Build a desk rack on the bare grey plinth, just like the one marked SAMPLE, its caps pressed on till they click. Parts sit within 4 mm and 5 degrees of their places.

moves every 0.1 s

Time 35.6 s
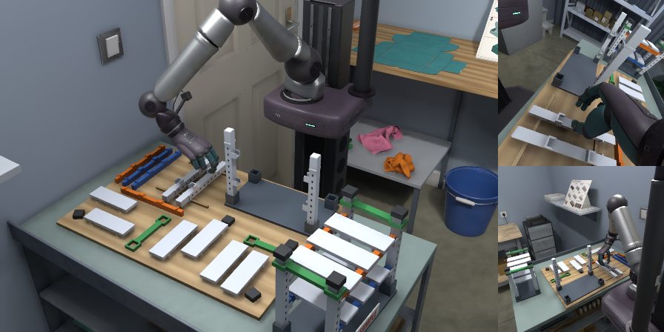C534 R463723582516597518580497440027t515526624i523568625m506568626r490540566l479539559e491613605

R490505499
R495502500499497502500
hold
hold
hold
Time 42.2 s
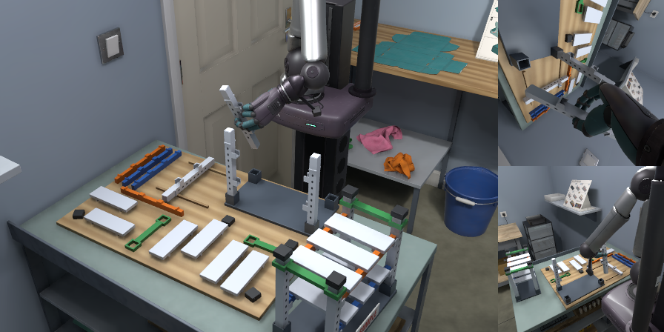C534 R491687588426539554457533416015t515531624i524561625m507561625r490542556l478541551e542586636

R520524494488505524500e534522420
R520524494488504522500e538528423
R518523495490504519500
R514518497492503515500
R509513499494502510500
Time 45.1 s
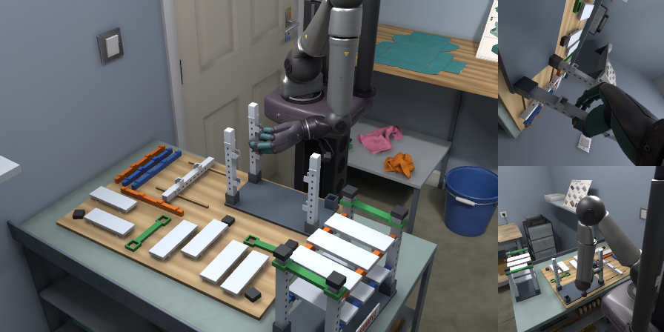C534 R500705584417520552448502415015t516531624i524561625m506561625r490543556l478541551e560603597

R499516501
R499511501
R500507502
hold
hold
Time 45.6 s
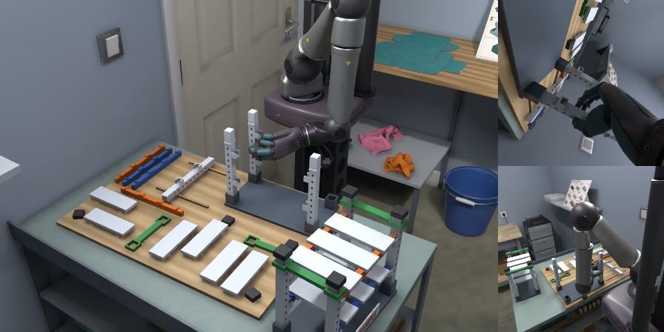C534 R500709584417520552448502415015t515531624i523561625m506561625r490543556l478541551e562607592

hold
hold
Rt500508498i500496499m500496498
Rt501500500i500499500m500499500
Rt500498500i500502500m500502500
Rt500496500i500504500m500504500
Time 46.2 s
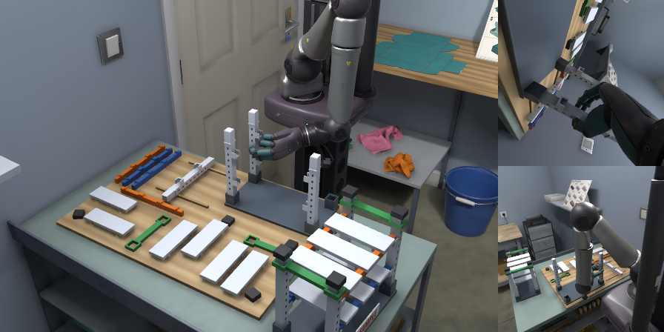C534 R500709585417520552448502415018t516529624i523562625m506561625r490543556l478541551e562607592

Rt500493500i500509500m500510500r500499502l500499501
Ri500508500r500498504l500499504
Rt500497500r500499503l500499503
Rr500499506l501499505
R503498498l501499504
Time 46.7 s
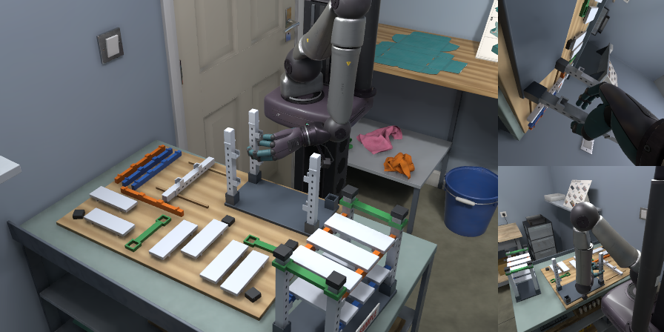C534 R500709585417520552448502415033t515523624i523571625m506571625r490541562l478540556e562607592

R510497494r500499505l501499504
R519492487498501500500m500499500
R527486479497503499500r500500502
R526478473493506498500r500500501l500500501
R519470469490510496500
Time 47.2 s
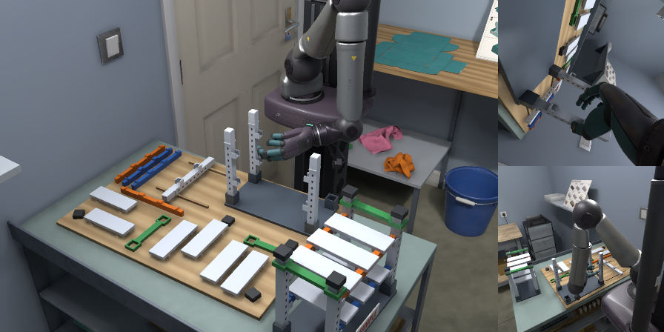C534 R508705578419523554445499417033t515523624i523571625m506570625r490540566l479539559e563605596

R509463470486514495500
R499457474484516494500
R492454479483518494500
R486452485482518494500
R480453491482518494500
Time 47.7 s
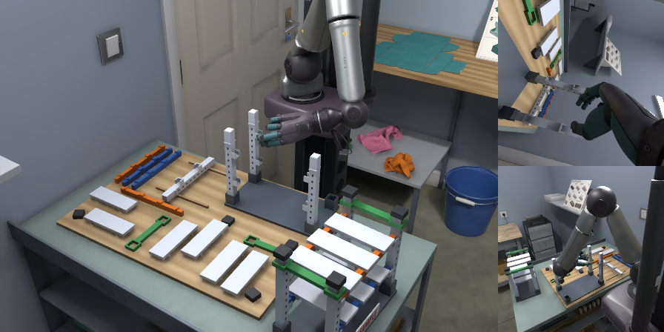C534 R508689569434542563428488432033t515523624i523571625m506570625r490540566l479539560e555596606

R474455496483519495500
R469460501483519495500
R464465505484520495500
R461473510484520495500
R457480513484520496500
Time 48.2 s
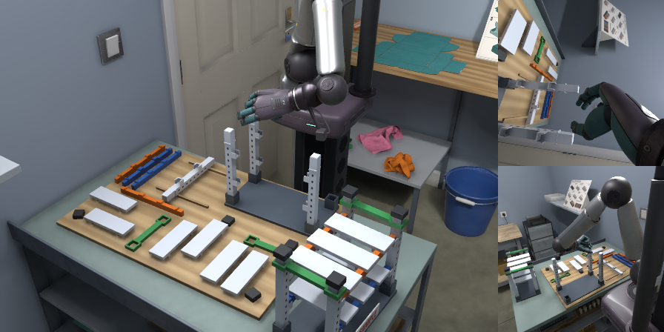C534 R496676569455560566412482457033t515523624i523571625m506570625r490540566l479539560e548591616

R455489516485521496500
R453497518485521496500
R452506519485521496500
R452514520485521497500
R453522521486521497500
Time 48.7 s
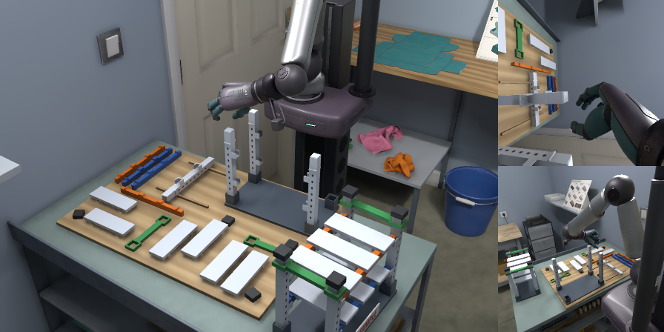C534 R479678575477575562403482487033t515523624i523571625m506570625r490540566l479539560e542590617

R455528521486522497500
R458534521485521496500
R460539522485521496500
R463542522484521496500
R466545522484521496500
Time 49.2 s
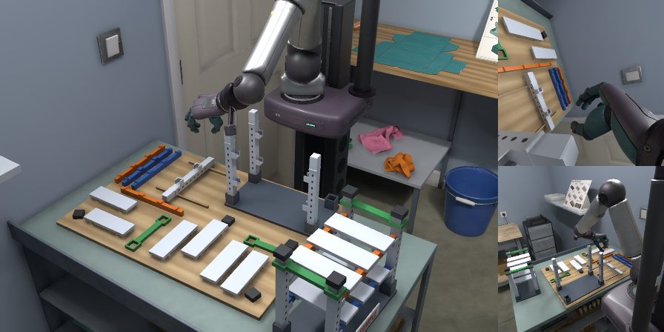C534 R464692582498587550402488518033t515523624i523571625m506570625r490540566l479539560e536593609

R470547521484520496500
R474548521484520496500
R477549520483519496500
R481549519483519496500
R483546518483518496500
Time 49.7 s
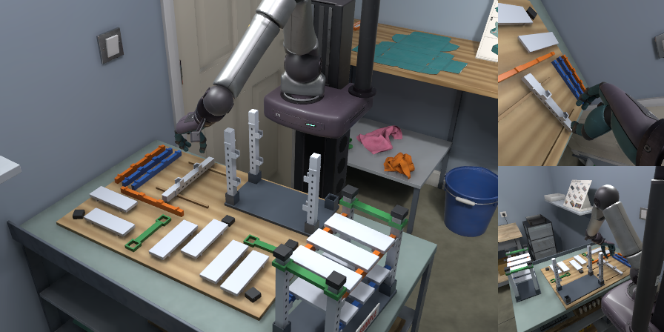C534 R455711588514595529410500544033t515523624i523571625m506570625r490540566l479539560e526598602

R487542516484516496500
R489534513487513497500
R493525510490510498500
R495516507
R498509504496504499500
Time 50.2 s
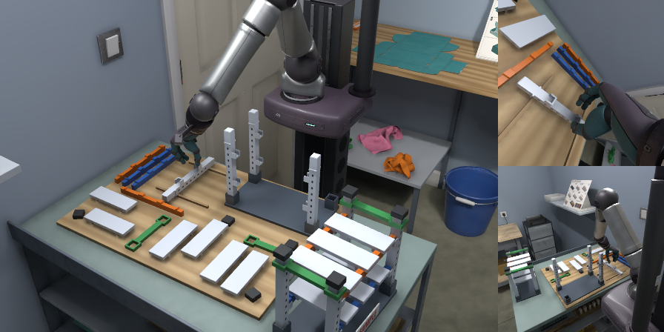C534 R452723591521597512418510557033t515523624i523571625m506570625r490540566l479539560e517602599

R499504503
hold
hold
hold
R500507501
R500515501
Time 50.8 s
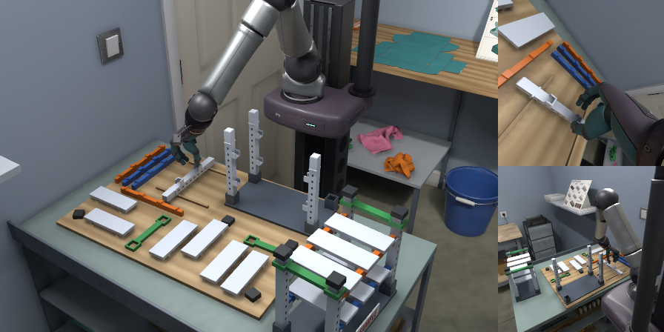C534 R452724592521597511419512557033t515523624i523571625m506570625r490540566l479539560e516603599

R500523501
R500526501
R500525501e489514487
R501521501
R500514501
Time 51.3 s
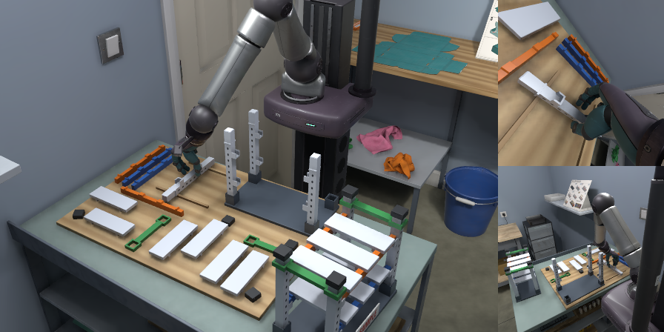C534 R452733592522597511419512558033t515523624i523571625m506570625r490540566l479539560e513608594

hold
hold
Rt500504500i500496500m500496500
hold
Rt499504500i500496500m500496500
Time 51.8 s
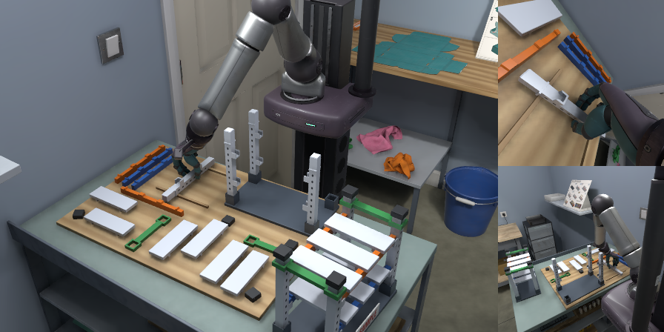C534 R452735592521597511419512557027t516526624i523568625m506567625r490540566l479539560e512609593

Rt499504500i500496500m500496500
Ri500496500m500496500
Rt500503500i500496500m500496500
Rt500504500i500496500m500496500
Rt500499500i500496500m500500501
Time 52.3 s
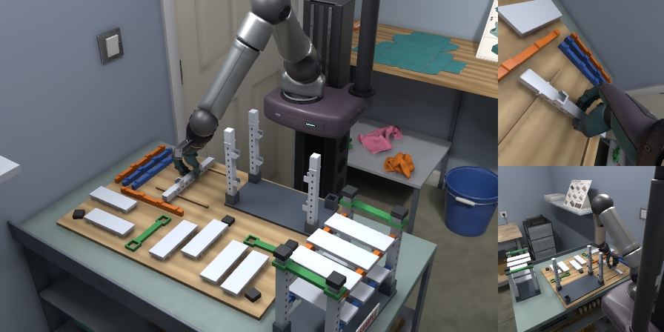C534 R452735592521597511419512557018t515529624i523563625m506563625r490540566l479539560e512609593

Ri500498500m500501500
Rt501507498i500498499m500497498r500500499l500500499
Rt502515496i499496498m500494497r500500497l501500497
Rt502519495i499493498m500492497
R501498501i499493498r500500497
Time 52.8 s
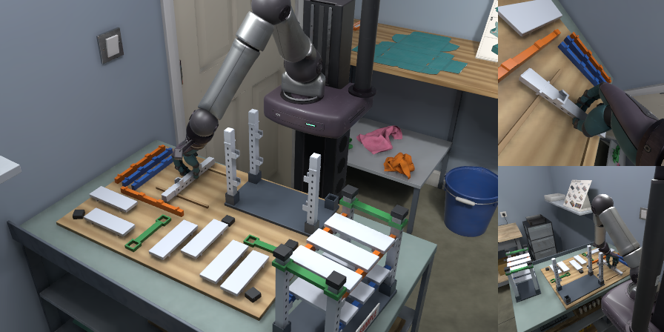C534 R452735592521597511419512557015t515531624i523562625m507562625r490540563l479539557e512609593

R501491501t501515495i499492497m499492497r500500497l501500497
R501481501
R500466500498499498500r500500497
R500453498495498497500r500500497l500500498
R501441495491496494500
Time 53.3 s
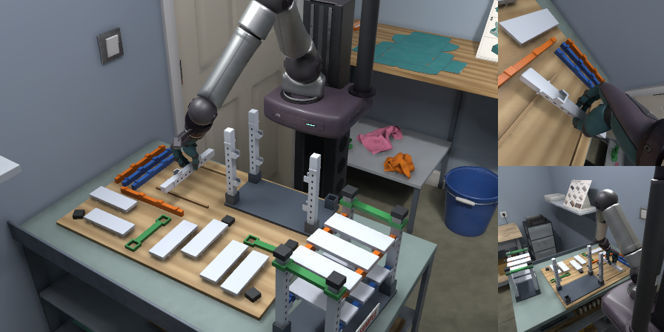C534 R452725591523597509419515556015t515531624i523562625m506562625r490540559l479539554e514604598

R502432493487495491500
R502427491483493489500i499492498r500501498l500501499
R503426489481493487500
R504426488480492487500
R506426487479492488500r499501499l500501499
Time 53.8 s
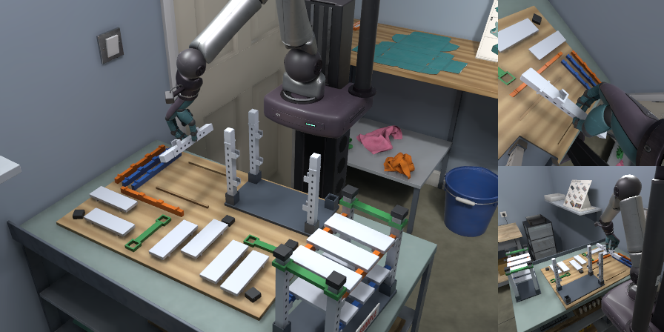C534 R453698586538592490418538543015t515532624i524562625m506562625r491541557l479540552e520591620

R508427485478491489500
R510428484477491490500
R513430483477491490500r500501499l500501499
R515433483476491491500
R518436482476491492500
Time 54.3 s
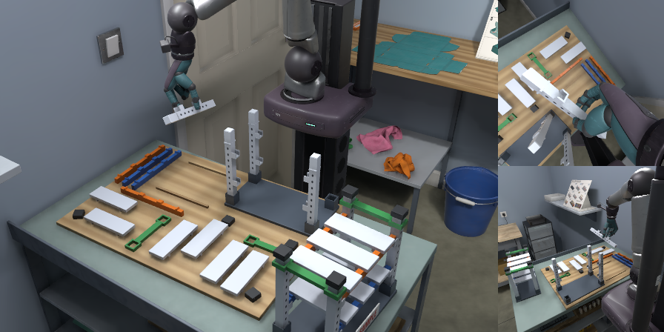C534 R458671578552580469421558520015t515532624i524562625m506562625r490542556l478542551e527586634

R520439481476491493500
R523443480476490494500
R527447479475490495500
R530452479475490496500
R534457478475490497500
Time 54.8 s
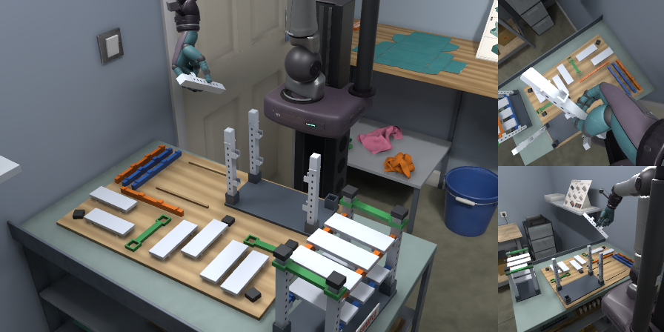C534 R467651571561565455425565493015t515532624i524562625m506562625r490542556l478542551e533585642

R538463478476489497500
R542469478476489498500
R547478478476488499500t500514496i499491497r500501500
R552485477476488501500
R557496477476487502500
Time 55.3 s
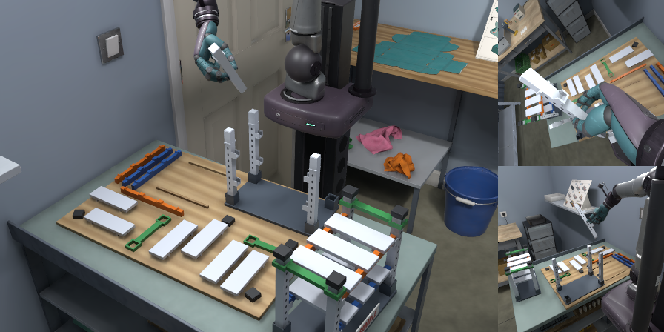C534 R484639561570548447430560461015t515531624i524562625m506562625r490543556l478542551e542585648

R561505478477487502500
R563516481478487503500
R564526483480487503500
R562535486481488504500
R560542488483489504500
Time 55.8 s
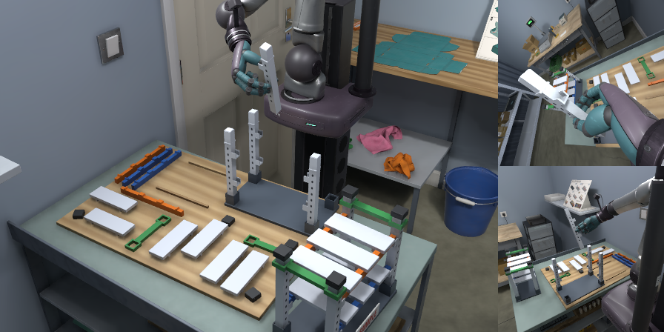C534 R508645554578535448437542434015t514531624i524561625m506562625r490543556l478542551e547585654

R556548491484490504500
R553553494486491503500
R549557496486491503500
R546560498487492503500
R543562499487493503500
